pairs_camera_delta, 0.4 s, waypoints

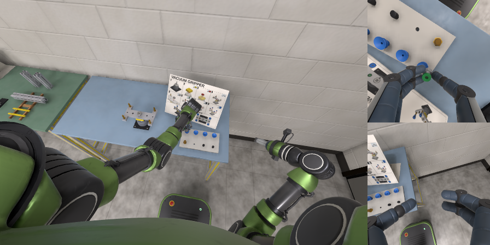R 397 95 688, 23 -6 97, 93 32 -20, 44, tips 0 -31 129, 12 30 131, -12 30 131. L 4 44 999, 9 50 86, -96 27 -5, 11, tips 0 14 145, 12 -15 146, -12 -14 146. Base. Camera 969, 0 -52 -85

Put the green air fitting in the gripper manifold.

R: position x=+0 y=+0 z=+0 grip=-1 thumb thumb_x=+0 thumb_y=+0 thumb_z=+0 index index_x=+0 index_y=+0 index_z=+0 middle middle_x=+0 middle_y=+0 middle_z=+0 | L: position x=-38 y=-29 z=+18 rotation rx=-0.1 ry=-19.7 rz=-32.4 grip=-11 thumb thumb_x=+0 thumb_y=-9 thumb_z=-4 index index_x=+0 index_y=+8 index_z=-3 middle middle_x=+0 middle_y=+8 middle_z=-3
